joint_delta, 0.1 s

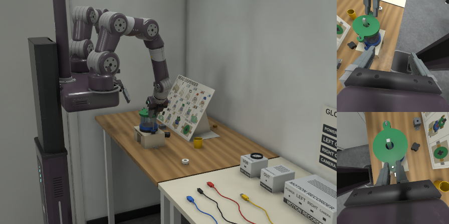R joints -14 20 68 79 87 34 21, 359 18 169, 1 58 -81, 100 0 1, 20. L joints 46 17 66 98 51 49 -2, 241 188 208, 7 -76 -64, -100 -9 0, 94. Torso joints 867. Base. Camera -394 -1794 803, 40 87 -30, 91 -42 0

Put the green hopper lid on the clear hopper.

R500507503493504501495480
